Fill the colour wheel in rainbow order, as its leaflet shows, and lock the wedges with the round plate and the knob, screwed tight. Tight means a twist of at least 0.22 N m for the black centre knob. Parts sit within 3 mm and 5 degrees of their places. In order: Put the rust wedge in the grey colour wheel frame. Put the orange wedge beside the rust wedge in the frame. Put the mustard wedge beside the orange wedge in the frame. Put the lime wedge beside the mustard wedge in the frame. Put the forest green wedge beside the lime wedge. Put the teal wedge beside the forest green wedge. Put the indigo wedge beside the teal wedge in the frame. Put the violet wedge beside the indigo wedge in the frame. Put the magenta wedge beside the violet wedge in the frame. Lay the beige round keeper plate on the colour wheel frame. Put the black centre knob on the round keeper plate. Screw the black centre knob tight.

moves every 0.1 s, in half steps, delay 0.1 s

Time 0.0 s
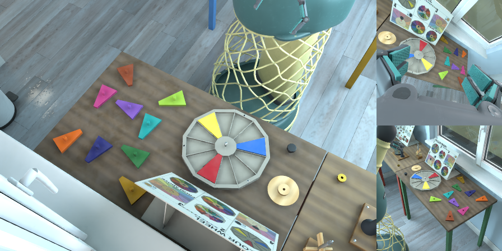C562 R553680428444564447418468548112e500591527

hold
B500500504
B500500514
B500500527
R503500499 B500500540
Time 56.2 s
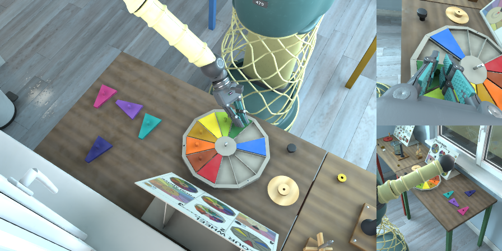C562 R539780406546566441421500439013e435657474

R501500498500500500519
hold
R500500500
hold
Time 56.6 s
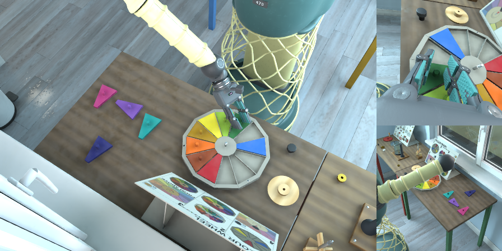C562 R539780405545566440421499439032e435657474

R500496500
R500482500
R496466500
R473454502500502500503
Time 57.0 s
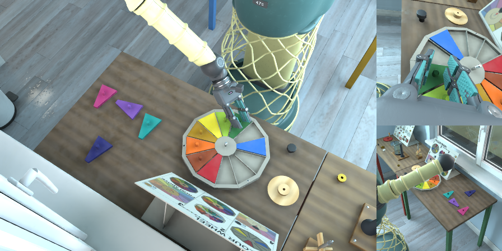C562 R538778406545566441421500439032e435656474

R445452501500508500507
R419466502500512500500e468464565
R405486503502512501505e460482568
R400498501502514501500e459496567
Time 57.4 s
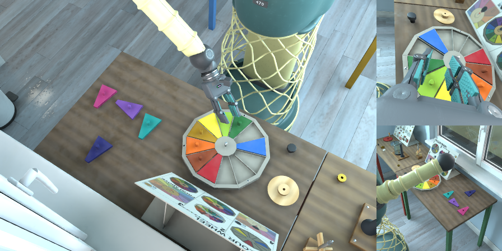C562 R522769406541566437416500445044e428646489

R397504502500516500504e459500565
R394504503500516500500
R397502502502514501505
R395504501502514501500
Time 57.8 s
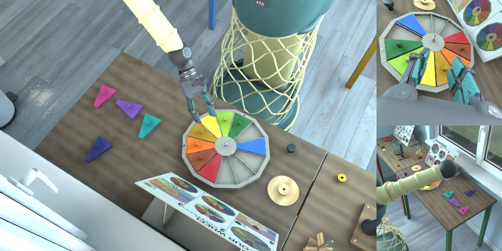C562 R499770407534567434411500455054e419647504

R397504502501516503504
R397504502499516502500
R399502503500516500505
R399504503502514501500
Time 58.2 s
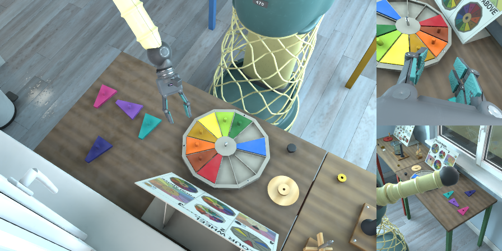C562 R480770407527567431407500464061e414648515

R399504503502514501503
R410506503502514501500e491500535
R420508503502512501500e493500527
R444510500499508502500e493506517
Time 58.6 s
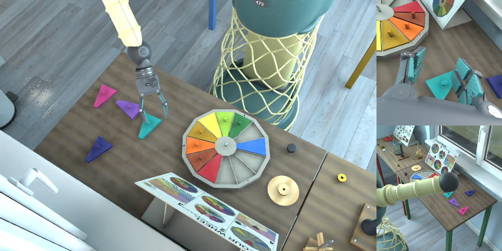C562 R459772408520567429404501473066e410649525

R468512499499506502500e495510507
R487508501
R498502499
hold
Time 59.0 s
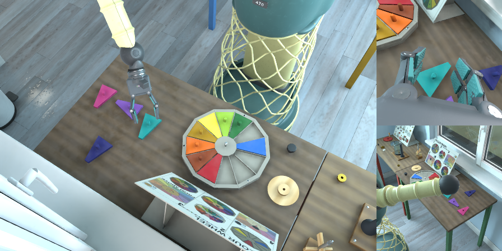C562 R452774408517567428403500477066e409651528

hold
hold
hold
R500512500500500500480
R500526500500500500468
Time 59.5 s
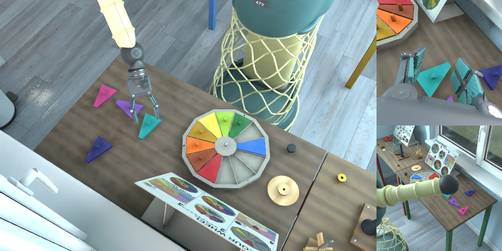C562 R452774408517567428403500477066e409651528

R499534502
R501534503500500500481
R502528501
R502520501
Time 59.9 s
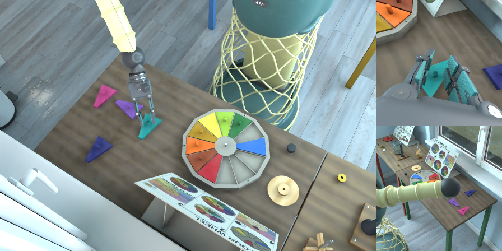C562 R452781408517567428403500477031e407659527

R500510500
hold
hold
R500498500502500501469
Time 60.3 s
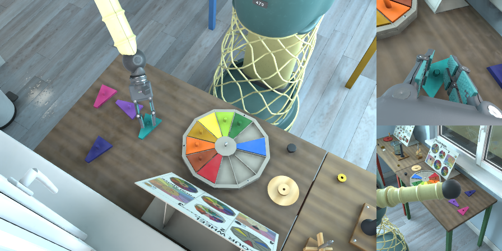C562 R452783408517567428403500477031e406660527

hold
hold
hold
R502498501
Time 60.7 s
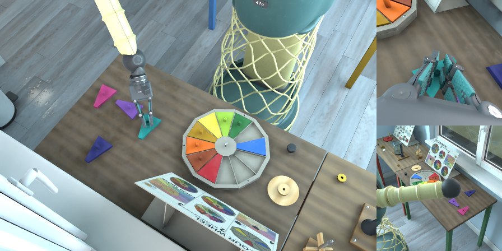C562 R452783408517568429403500477013e407659526

R503484499
R503462499
R513440499500502500500
R529428497501506498500
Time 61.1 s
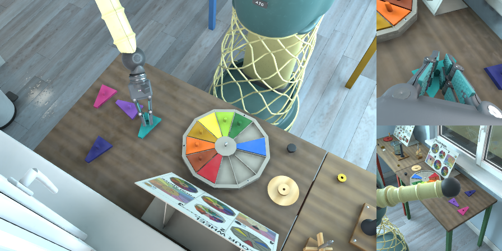C562 R452777408517568428403500477013e409652527

R558438492501510498500
R583458488501514498500e548436438
R598480485503518499500e550452417
R602492485503518499500e548470412
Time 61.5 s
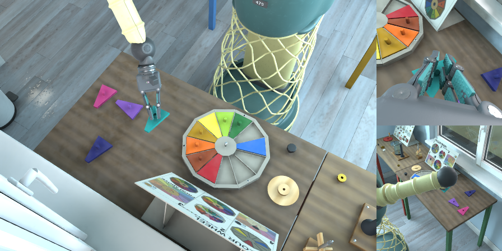C562 R463767407513568428401501484013e415641521

R601498488501518498500e549482410
R601498488501518498500e554486408
R601500486501518498500e561488407
R601500486502518496500e566492406
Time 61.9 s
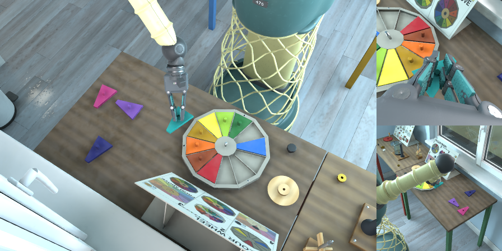C562 R485765404503569428400502498013e427636501

R603498487502518496500e575492406
R602500489503518499500
R601502488503518499500
R599500488503518499500
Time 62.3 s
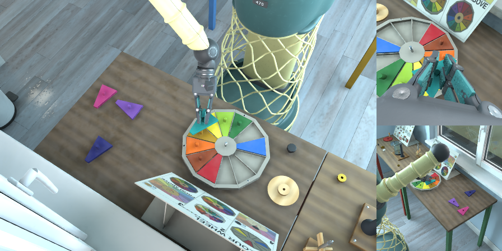C562 R507766401494570429401504512013e443634480

R599498488501518498500e589498423
R601498488502518496500e598500427
R598502489503516499500e592506432
R593508490503516499500e587516437
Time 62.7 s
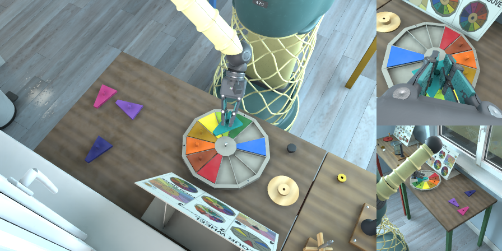C562 R528766398485571431404505526013e463634463

R582522491503514499500e577526441
R564530492501512498500e562534450
R539532495
R518526499
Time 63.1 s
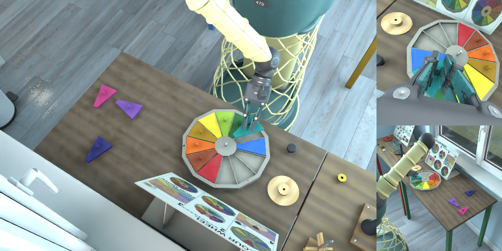C562 R546770396478573435407505537013e480639450

R504514500
hold
hold
R500500500
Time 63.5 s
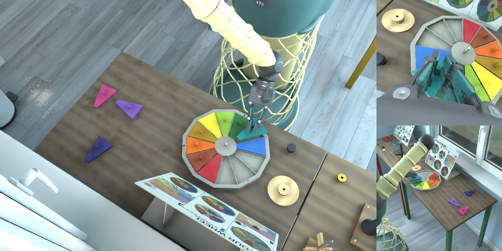C562 R548774396478572435407505537013e482643447

R498502499502502501500
R498510499
R499518502
R497520501
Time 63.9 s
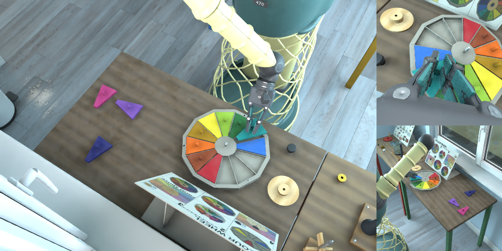C562 R548775396477573435408505538013e482644446

R498518499
R496512498
R493504497
R491500496
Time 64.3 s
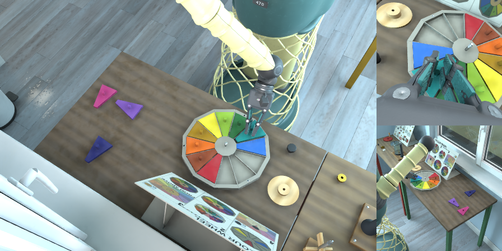C562 R547778396477573435408505538013e482647445

R492502494
R497504497498500504500
R500506500494502508500
R502508501493502512500
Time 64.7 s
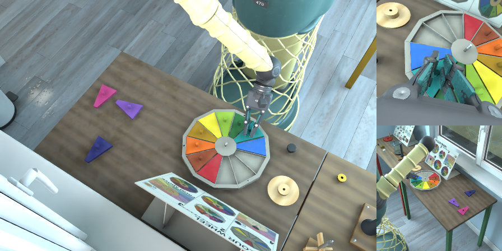C562 R546779395477572435407504538013e482647445

R502508501493500510500
hold
R498504499499500502500
R498504499
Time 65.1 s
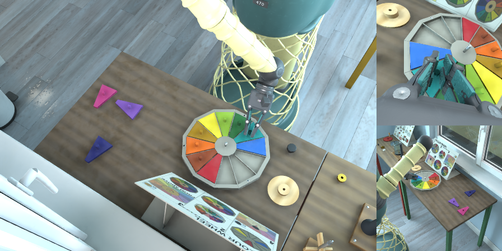C562 R546780395472568432407500538013e487648443

hold
R498504499501500503519
hold
hold
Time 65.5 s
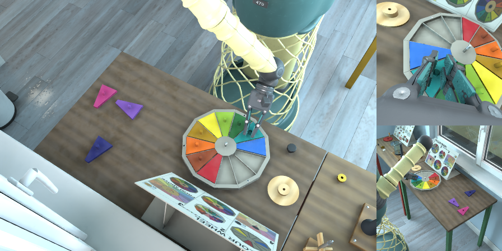C562 R546780395472568432407499538032e488648443

hold
R500496500
R500482500e503482508
R496466500e495466517
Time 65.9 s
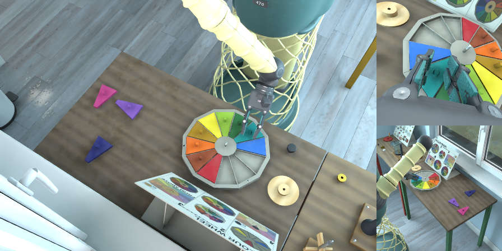C562 R546780395471568432407499538032e488648443

R473452497498492499500e465452535
R448450495498484499504
R421466492500476500500
R406484491500470500506
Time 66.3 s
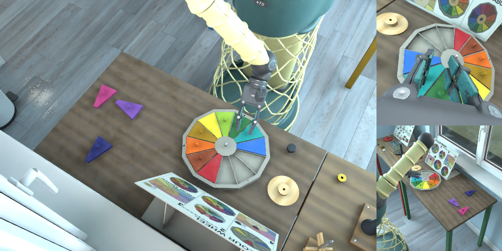C562 R536770394479567429404499528036e476637453

R400496490498468499500e386490573
R397500491498468499503e387498578
R397502493498468499500e388506585
R397502491498468499500
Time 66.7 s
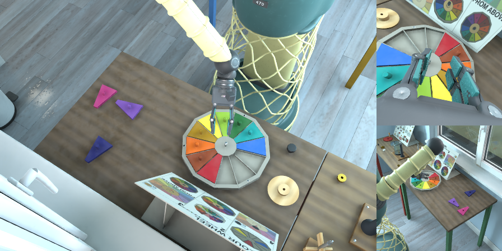C562 R517769392495567426400500507042e457636465

R397502491498468499500
R397502491498468499505
R399502492498468499500
R397502491498468499503
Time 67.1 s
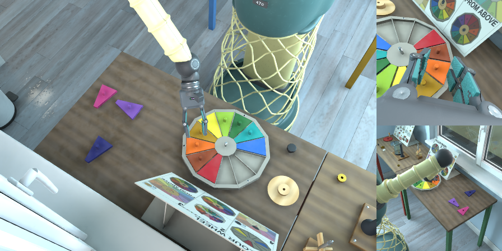C562 R495770390513566426402500482047e434640486

R397502491498468499500
R397502491498468499500
R399502492498468499503
R397502491498468499506
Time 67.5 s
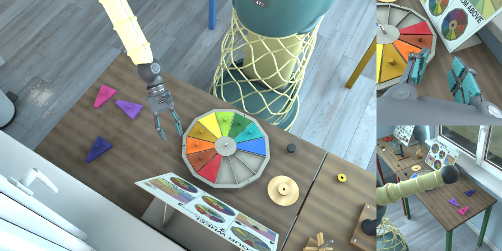C562 R473770389531565431409500459053e416651506

R398502489498470499500
R397502491498470499500e460584555
R399502492498468499500e468584541
R399502492498468499505e479578519
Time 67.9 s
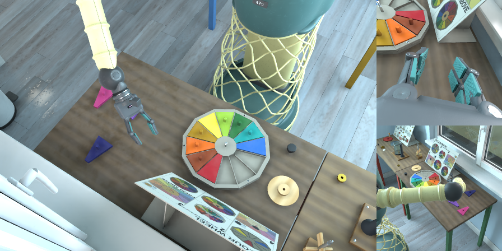C562 R450770387547564439421500438056e405669521

R399504492498470499500e488564502
R401504493499470497503e496556483
R404502492501468498500e504548465
R406504491500470500500
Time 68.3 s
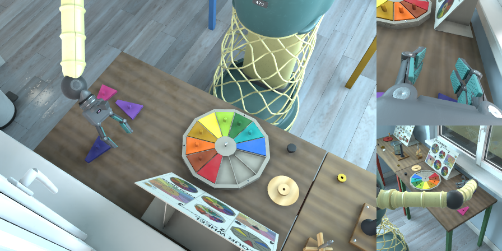C562 R428771385562563452439500421065e402683523

R415504490498472499500
R425506492498476499503
R447508493500482500500
R473508493500490500500
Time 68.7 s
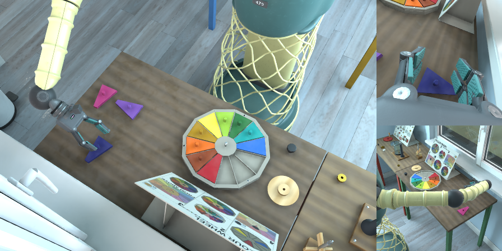C562 R409772384571562465456500410068e405692511

R492506494
hold
hold
hold
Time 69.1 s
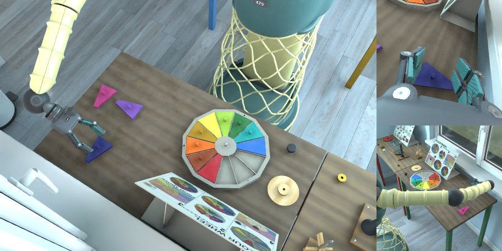C562 R406773383572561467458500409068e407695507

R504512502502498501479
R505526504502498501466
R503534503
R501534503500500500478
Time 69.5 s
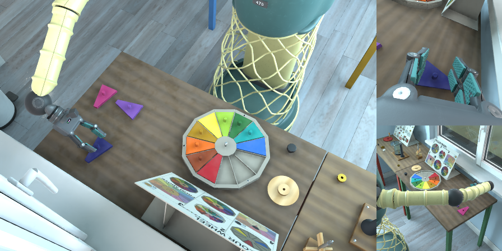C562 R407777384572562468459500409041e407696506

R502528501
R502520501e501518503
R502510501
hold
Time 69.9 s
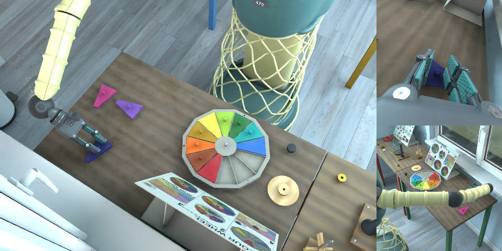C562 R407782384572562468459500409032e407700505

hold
R503498499499500502468
hold
hold
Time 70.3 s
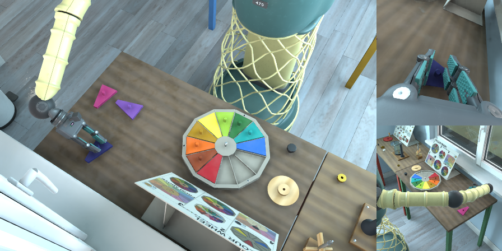C562 R407782384571562468459500409022e407700505

hold
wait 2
R500490500
R500470500
R512446498500504500500
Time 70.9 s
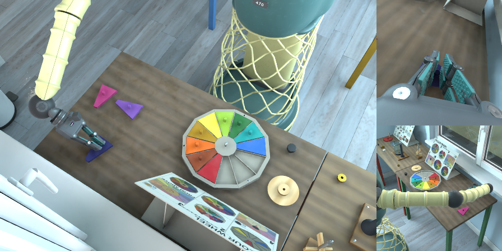C562 R407781384571562468459500409013e407698506

R530426495500508500500
R555428493501516498500
R580450490499524497500e484454554
R601474488499530497500e485464550
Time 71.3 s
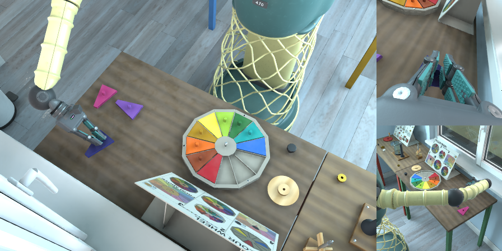C562 R413769383569562463453500412013e405689512

R607490489499532497500e491466542
R607496489499532497500e496466529
R609498488499534497500
R609498488499534497500
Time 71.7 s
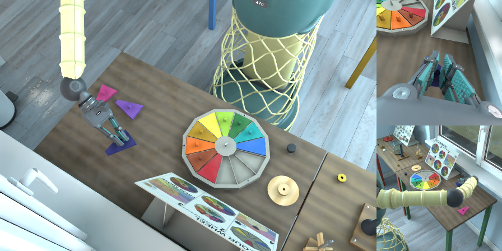C562 R436766381560561448434501425013e403681520

R610498486499532497500
R610498486499532497500
R609498488501532498500
R609498490501532498500
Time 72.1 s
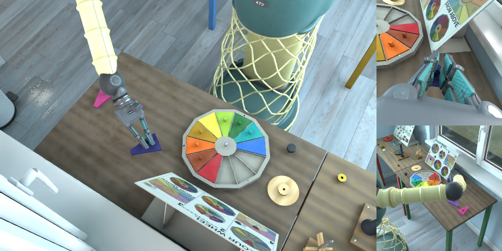C562 R459765378546559434417502444013e407670516

R609498488501532498500
R609500488501532498500e568434407
R609500488501532498500e580438399
R607500489501532498500e586448400
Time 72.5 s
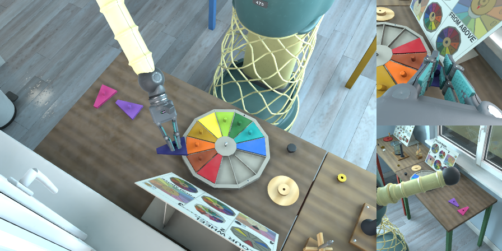C562 R482765375530559425406504466013e418656499

R607500489501532498500e593458398
R609498488501532498500
R611500489501534498500
R609500490501534498500e609484403
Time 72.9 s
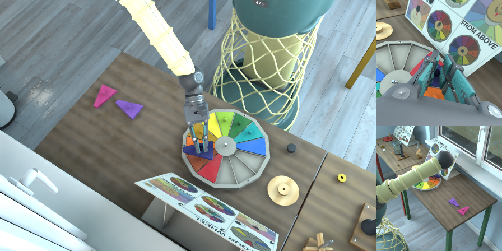C562 R505765373512559420401505489013e438647477

R611500489501532498500e615488408
R611500489502530496500e616494417
R607504489502532496500
R596512489501530498500
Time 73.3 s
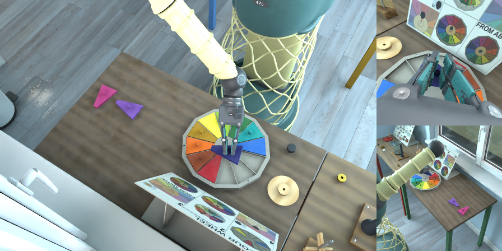C562 R528766371493560420401507514013e462644458

R586526491501524498500
R563534494501518498500e570536452
R534534497
R512522498501502498500
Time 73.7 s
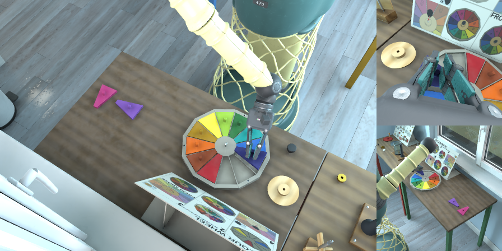C562 R546771369479560423406508533013e481650444

R502510501
R500502500500500500500
hold
hold
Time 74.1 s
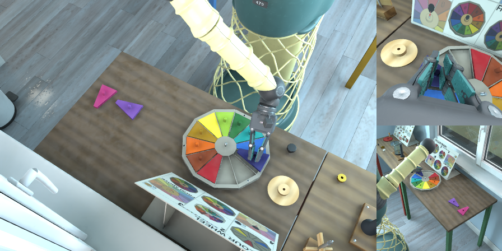C562 R548774368478561424406509534013e483653442

R496508500
R496516500
R497520501498500499500
R497516501
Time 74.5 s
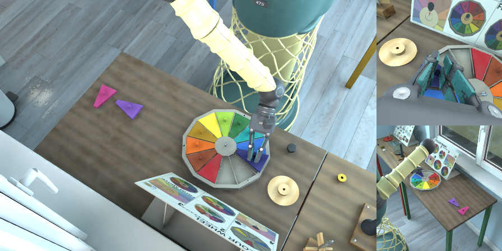C562 R547776368478561424406508534013e482655442

R497510503
R494504504
R493502506
R491500505502500501500
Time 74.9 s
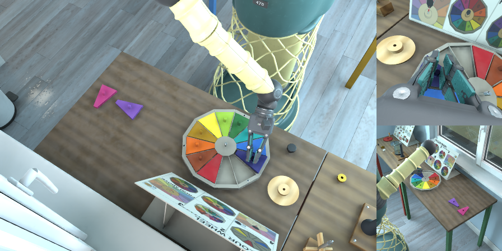C562 R546778369478560423406509534013e481657441

R496504505504500506500
R502506501506500511500
R503510499508502512500e537490490
R503508499507502509500e532492492
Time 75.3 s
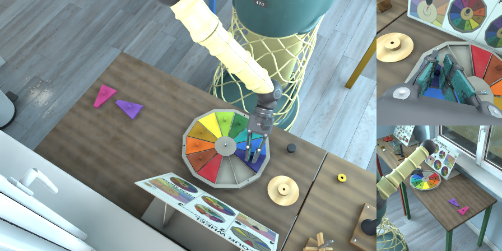C562 R546779369476561424406505534013e483656441

Re517496496
R499502502501500503500
hold
hold
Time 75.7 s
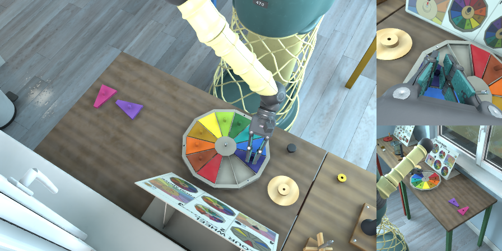C562 R546780369473562426406499534013e488655440

R499502502500500500519
hold
hold
R500498500
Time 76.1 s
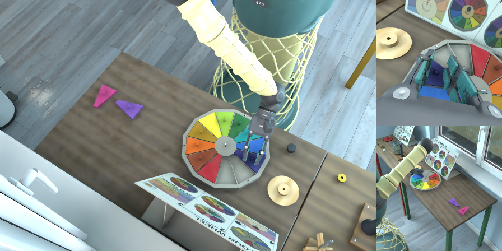C562 R546780369473562426406500535032e487655440

R503488499
R503470499
R483456508500498500500
R456450523500494500500
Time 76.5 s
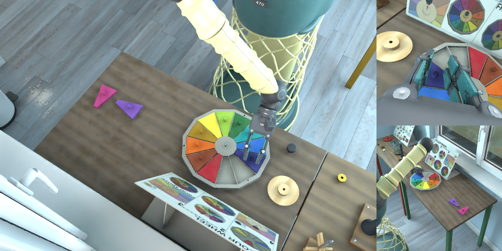C562 R546776369473562426406499534032e487653441

R429458535500492500505e433450550
R410478542500492500500e420462555
R404494546503490499507e412476558
R404502546503490499500e409484561
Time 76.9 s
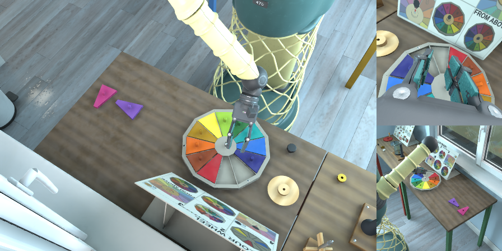C562 R530769377477562425404499528040e474643451

R402502547500490500503e410490564
R401502549500490500500e411490571
R401502549502490501503e411494577
R404502548502492501500e413498583
